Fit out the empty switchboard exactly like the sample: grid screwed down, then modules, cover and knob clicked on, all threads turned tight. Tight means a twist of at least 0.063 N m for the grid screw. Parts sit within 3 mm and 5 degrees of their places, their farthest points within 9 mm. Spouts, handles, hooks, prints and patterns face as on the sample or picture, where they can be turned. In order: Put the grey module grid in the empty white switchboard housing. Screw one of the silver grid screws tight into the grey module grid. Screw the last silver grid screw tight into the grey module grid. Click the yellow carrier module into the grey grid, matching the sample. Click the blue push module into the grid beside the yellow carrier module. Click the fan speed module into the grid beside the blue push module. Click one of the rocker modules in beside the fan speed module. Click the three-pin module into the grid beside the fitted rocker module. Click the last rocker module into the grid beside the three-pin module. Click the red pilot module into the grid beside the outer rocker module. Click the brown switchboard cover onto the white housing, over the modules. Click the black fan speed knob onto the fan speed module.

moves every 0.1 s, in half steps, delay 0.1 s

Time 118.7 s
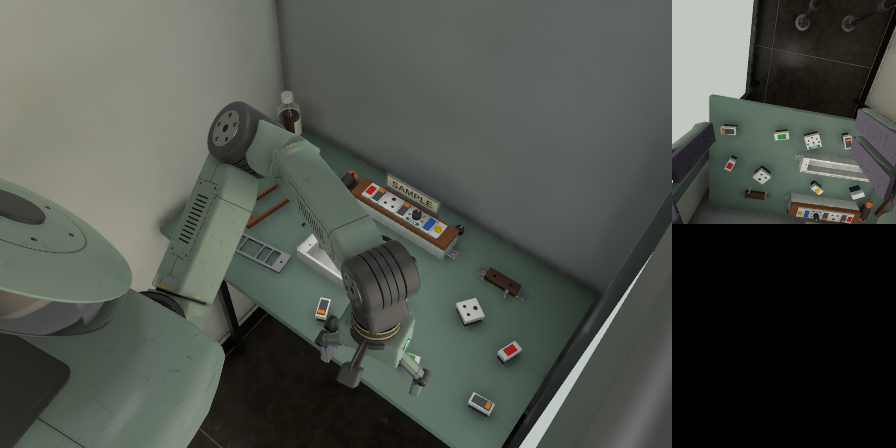C552 R508710346500600500412500548120e463670422

hold
R498500502 B500500499
R495500507500498500500 B500499497
R492500513 B500498493
R486500518500496500500 B501496489
R481500523500494500500 B501495487
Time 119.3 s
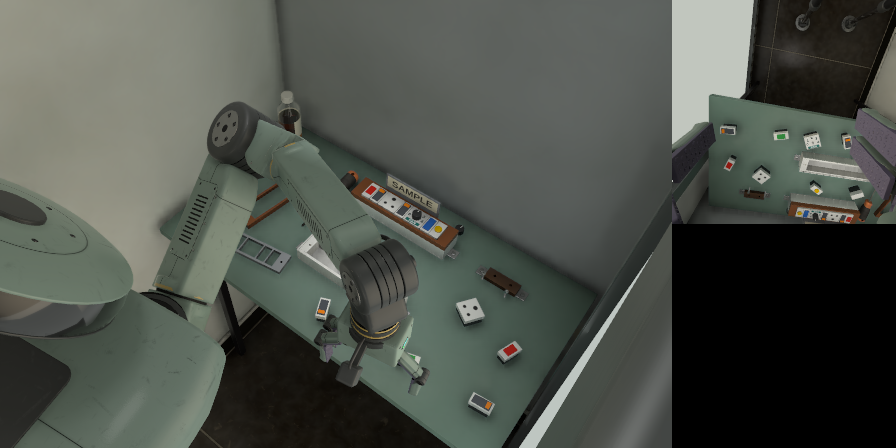C552 R508710346500600500413500548120e464671422

R479500527500494500500 B501494484
R476500530500492500500 B501494482
R474500532500492502500 B501494480
R473500534500492502500 B501493479
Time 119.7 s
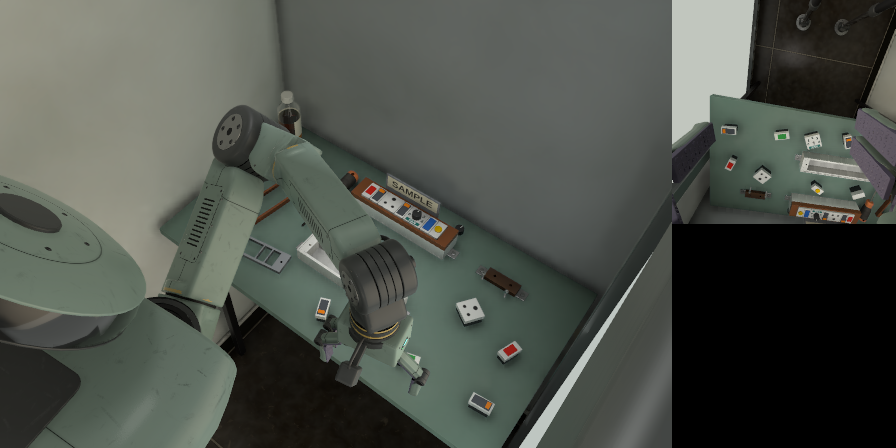C552 R508710346501600500412501548120e465673422

R473500536502492500500 B501493479
R473500538502492500500 B501492478
R471500537500490500500 B501492478
R474500532500492500500 B501493480
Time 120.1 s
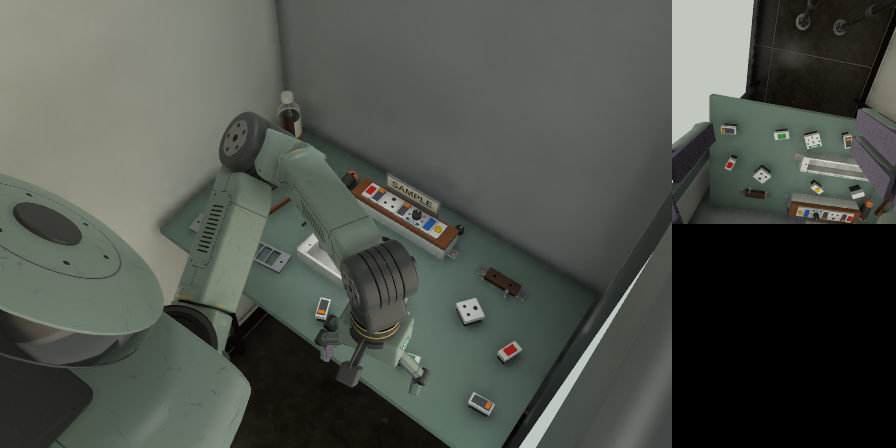C552 R508710346500600500412500548120e467677422

R474500530500492502500 B501494481
R478500528500494502500 B501495483
R483500525502494500500 B501495486
R486500518 B501496489
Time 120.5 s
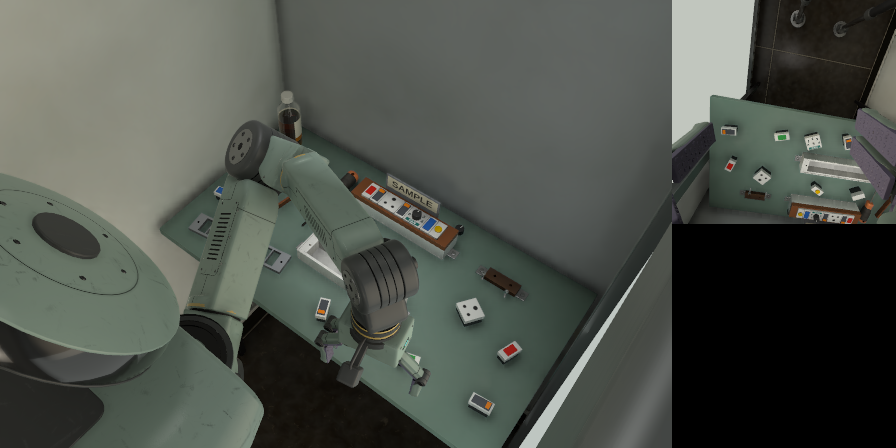C552 R508710346500600499412500548120e469680421

R488500512500496500500 B500497491
R492500509 B500499494
hold
hold
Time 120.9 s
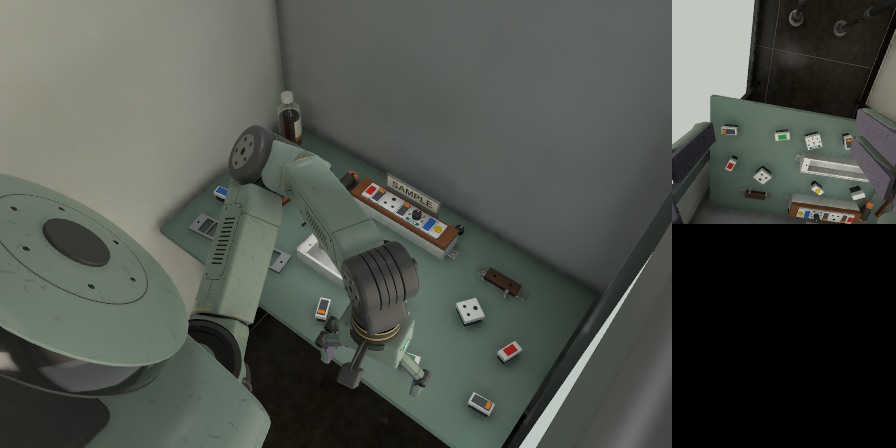C552 R508710346500600500412500548120e469682421

hold
hold
R495504507500496500460e483498503
R488508518500492500460e458492504
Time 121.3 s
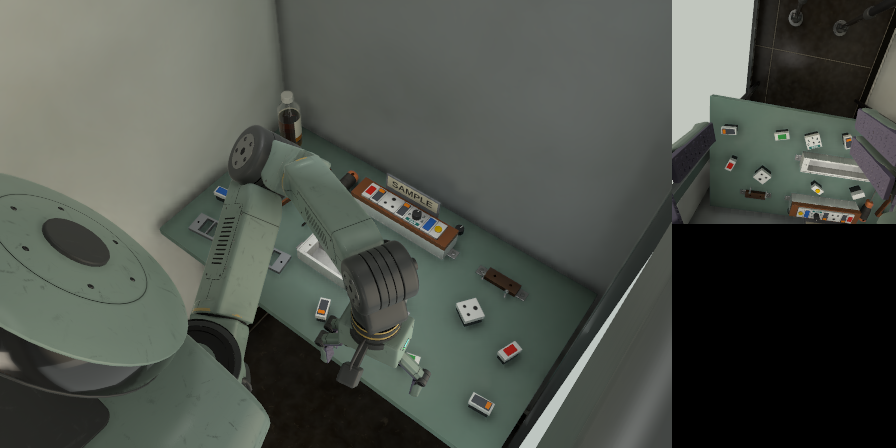C552 R508710347500600500412500547119e468681421

R479516535500486500460e431496509
R470524549500480500460e412510514
R459532568500472500461e378516510
R450536580500466500500e348516498
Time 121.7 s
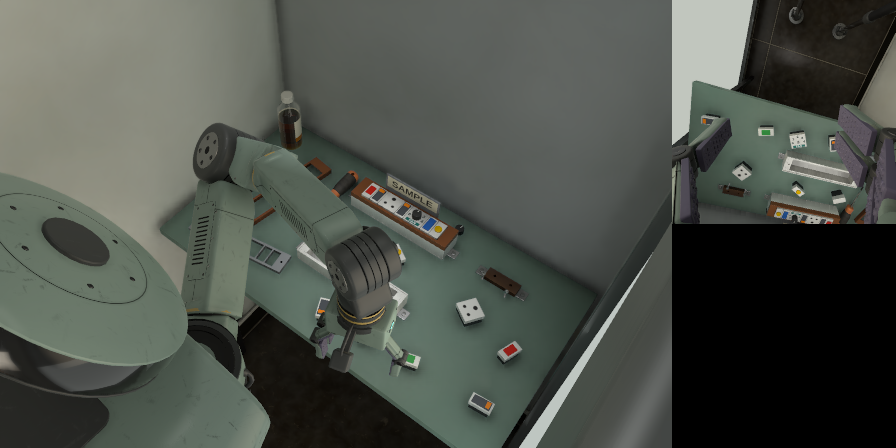C552 R503714355500600500407500536093e455682423

R445540587500462500500e331512478
R444542591502460500500e331508460
R442542593502458500500e340506441
R441542595500460502500e361516437
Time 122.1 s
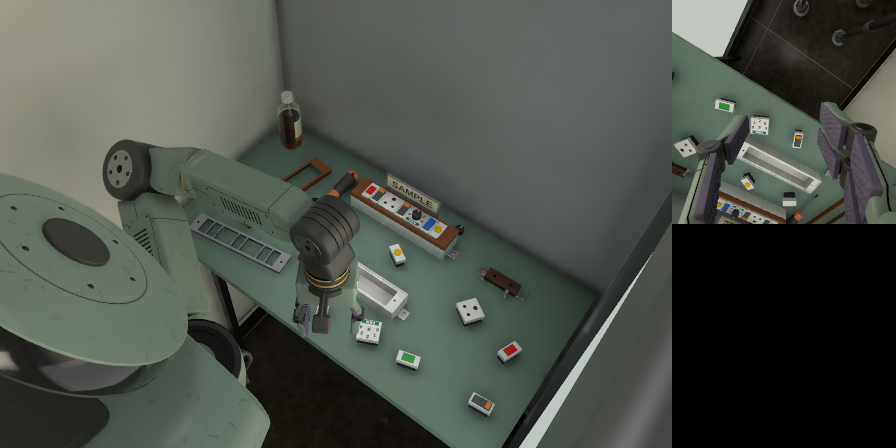C552 R490724377500600500400500504067e411686416

R441542595500460500500e379512428
R443544595502458500500e400518434
R443544595502458500500e420518438
R444542593502460500500e437504437
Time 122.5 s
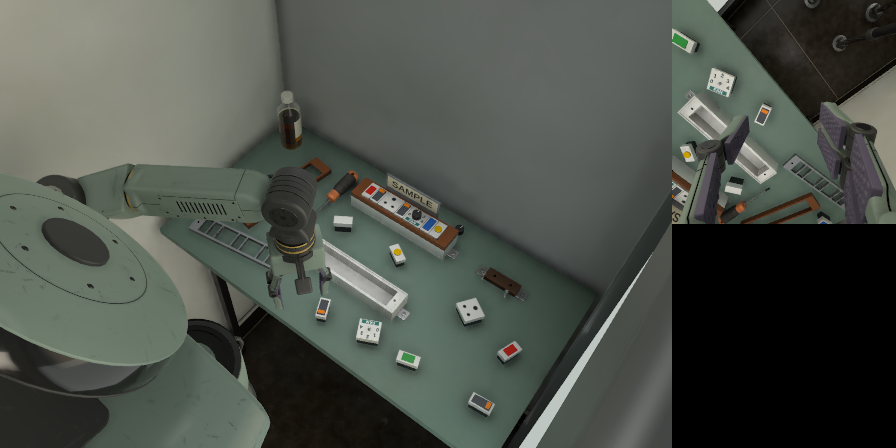C552 R477734398500600499404500473067e388690402

R444542593502460500500e447506445
R444540593502460500500e461516460
R443542595502460500500
R443542595504460503500
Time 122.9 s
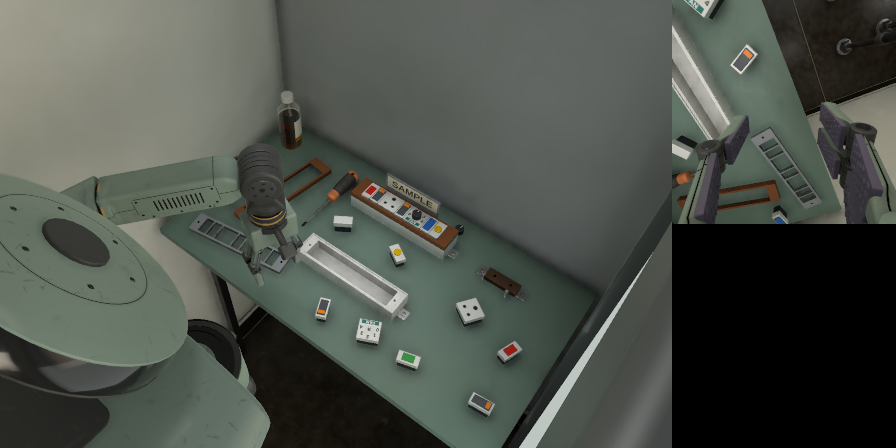C552 R464744418501600499416500446067e378694392

R446542594504460503500
R445542596502460500500
R446540592502460500500
R449540586502462500500
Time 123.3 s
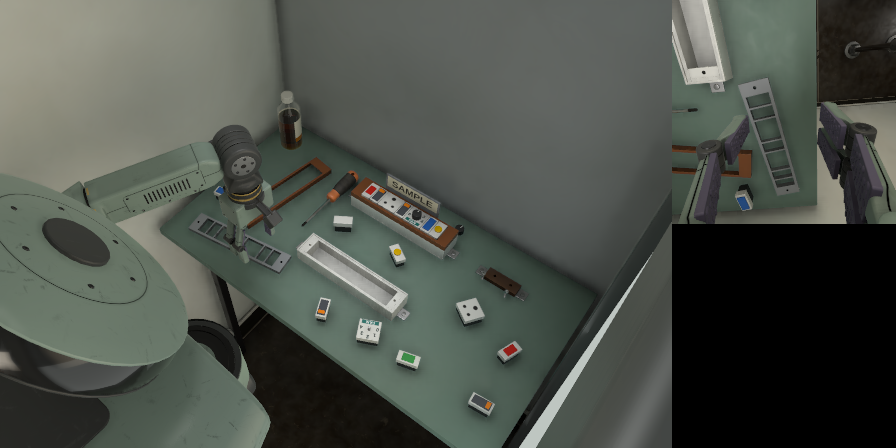C552 R452753439500600499436500423067e376699390

R463540566502472500500
R475540548502480502500
R489534526
R498524512502496500500
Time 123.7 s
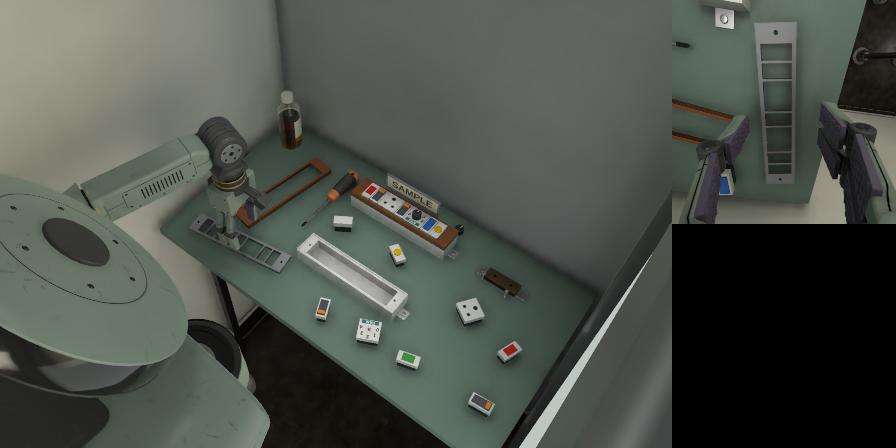C552 R445762449500600499449499414067e376703392

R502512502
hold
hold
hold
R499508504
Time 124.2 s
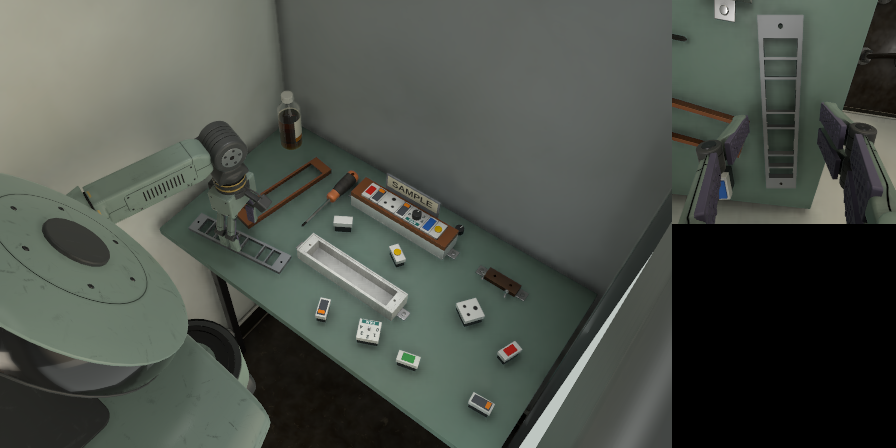C552 R446763450500600500450500413067e376703392

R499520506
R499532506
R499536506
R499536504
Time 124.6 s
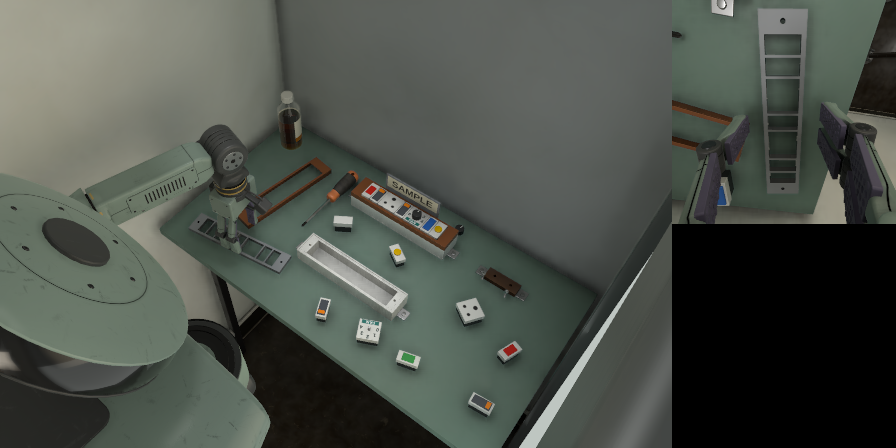C552 R445767451500600500450500414067e376705392

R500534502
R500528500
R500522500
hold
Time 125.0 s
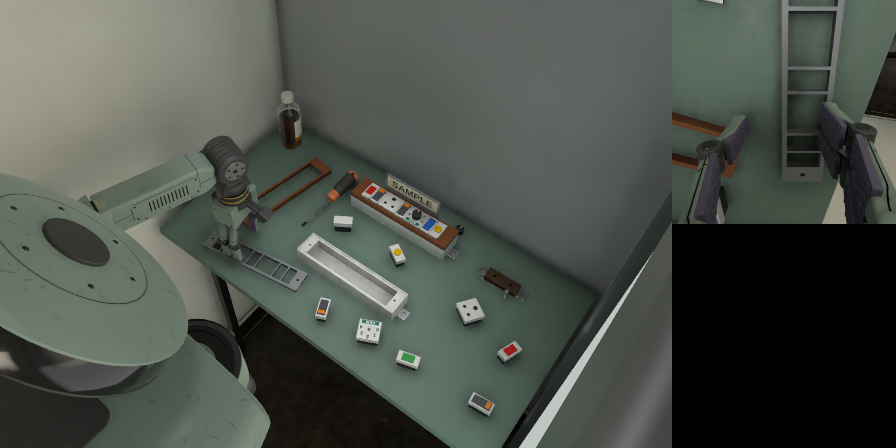C552 R445775451500600500450500414067e376709393

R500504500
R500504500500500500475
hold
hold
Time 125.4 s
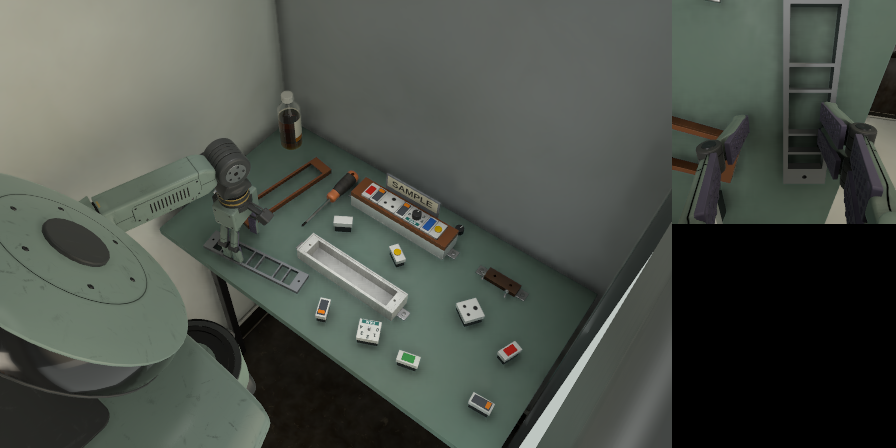C552 R445775451500600499450499414066e376709393

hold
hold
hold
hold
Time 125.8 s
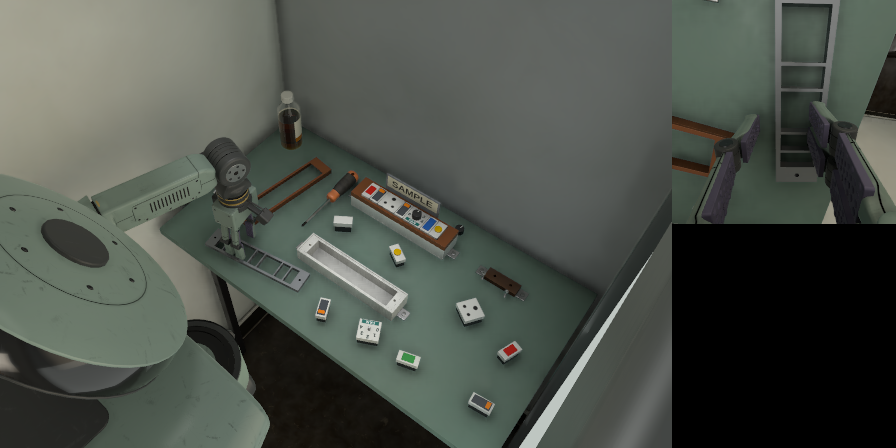C552 R445775451499600499450499413043e376709393

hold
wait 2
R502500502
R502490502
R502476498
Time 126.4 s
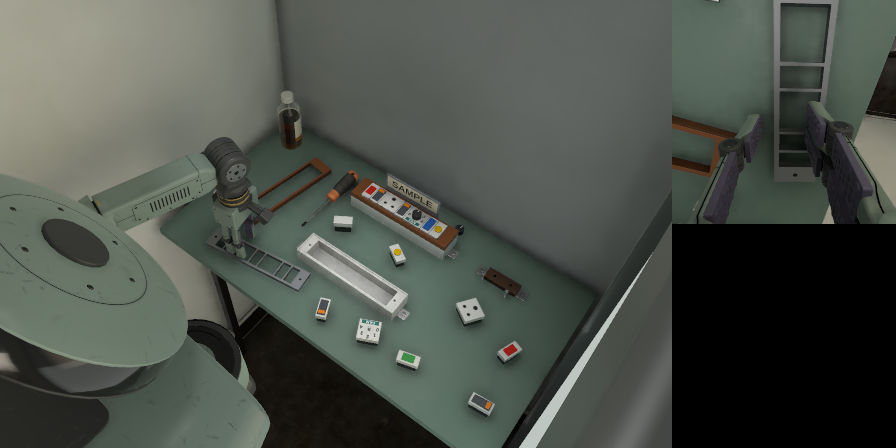C552 R445775451499600499450499413042e377709393

R505464493502500498525
R513466484
R521474475500502500500
R526478468
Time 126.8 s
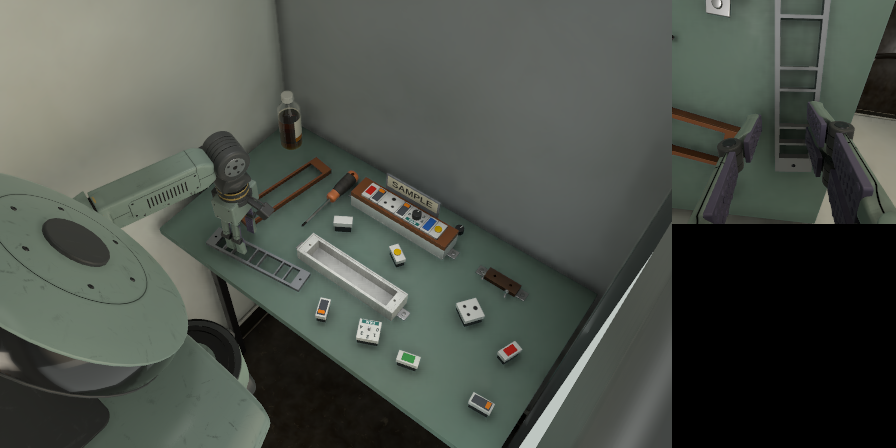C552 R447769449500600500450500413046e376706392

R526482468
R521486477500502500500
R513490484
R505496493
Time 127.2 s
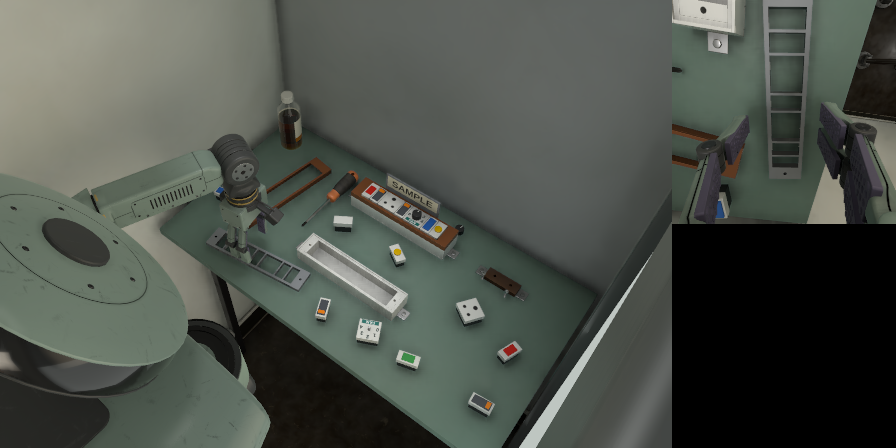C552 R452765443500600501449501414067e377703393

hold
hold
R500508500
R500518500
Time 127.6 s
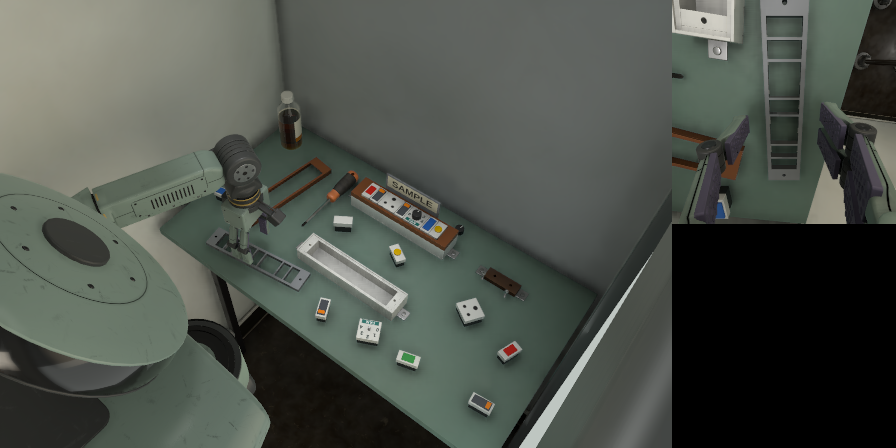C552 R453764442500600500448500414067e377703393

R500530500
R502536500
R500536500
R500530500
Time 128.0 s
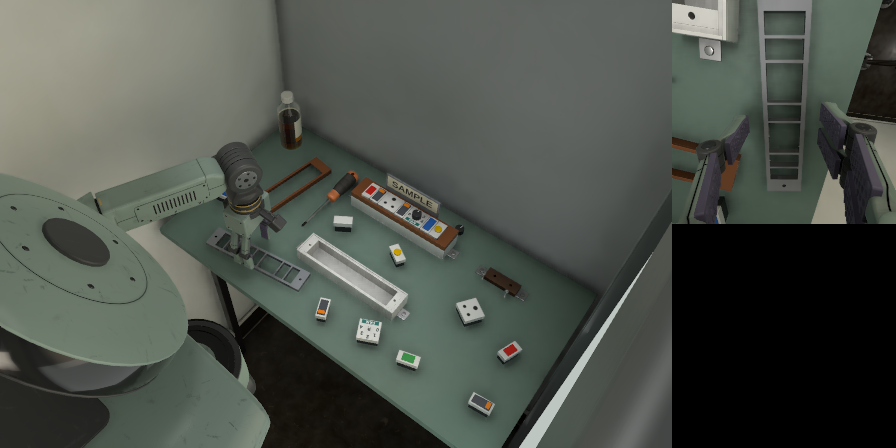C552 R453771442500600500448500414067e377706393

R500526500
R500520500
R500510500
hold
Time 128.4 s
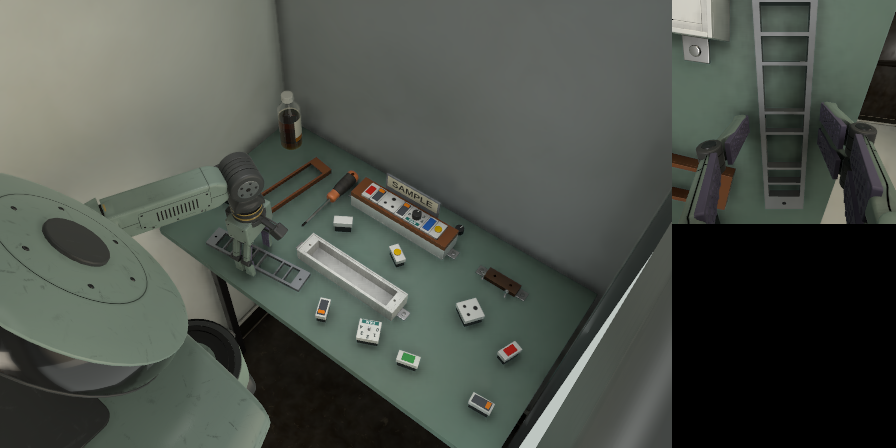C552 R453776442500600500448500414067e377708393

hold
R500500500500500500475
hold
hold
hold
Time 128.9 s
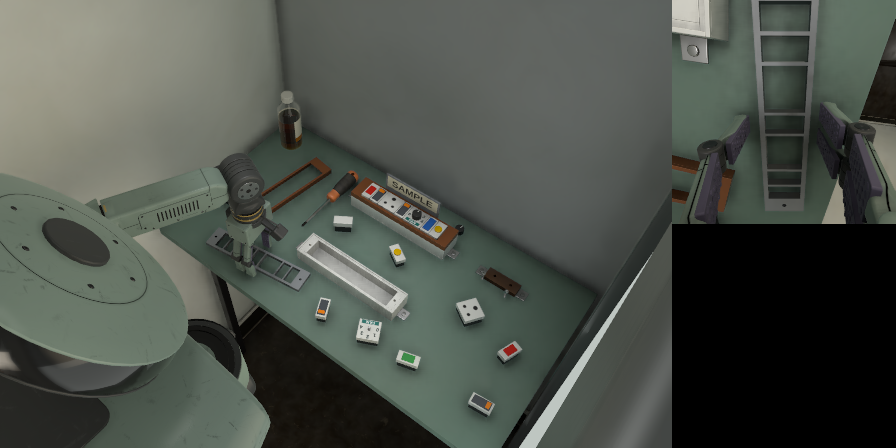C552 R453776442500600500448500414060e377708393

hold
hold
hold
hold
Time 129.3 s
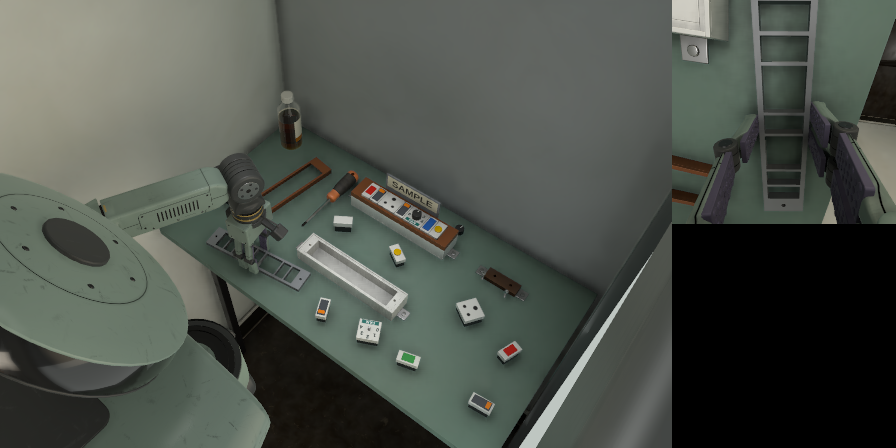C552 R453776442500600500448500414048e377708393

hold
hold
R500490500
R500478500
R504458499
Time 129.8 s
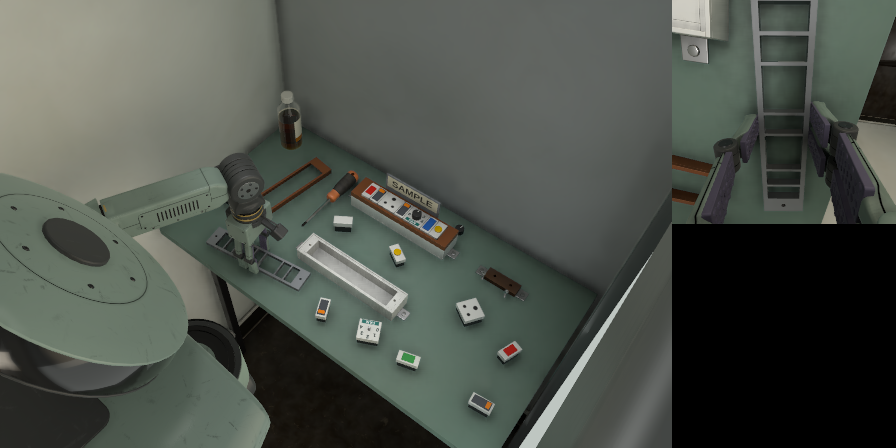C552 R453775442500600500448500414047e377708393

R513444496
R537446489500504500500
R564458484498506500500
R590476478498506500500e552492557
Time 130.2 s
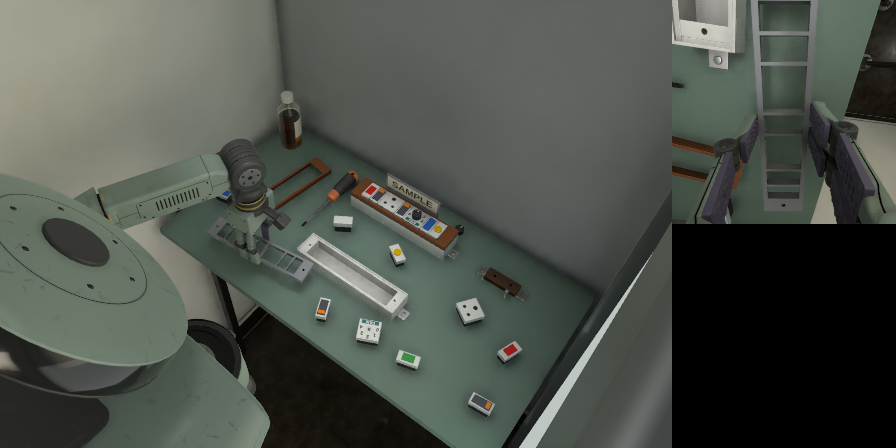C552 R458764440500600500447500415047e381701397

R605490473500508500500
R611496470500510500500
R614496469500510500500
R607496471500508498500
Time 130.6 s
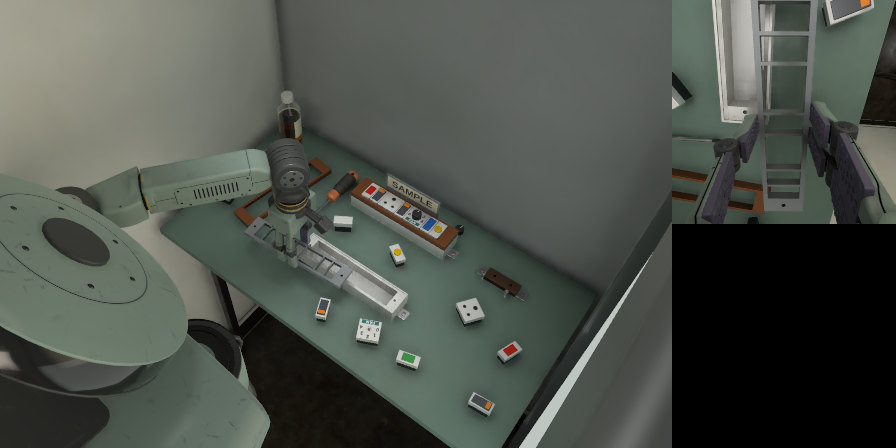C552 R478761435500600500442500418047e392700408

R594498475500508498500
R575506480
R552516485500504498500
R528522493
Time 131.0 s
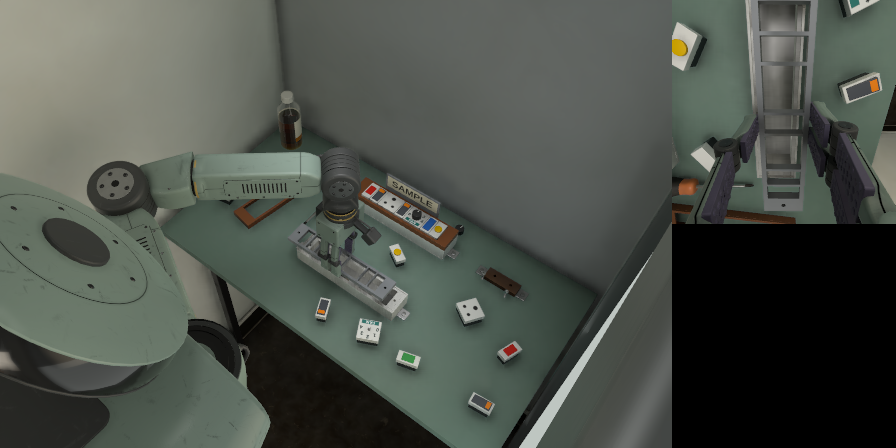C552 R500762429499600500438500422047e412699420

R511522498
R502512500
hold
hold
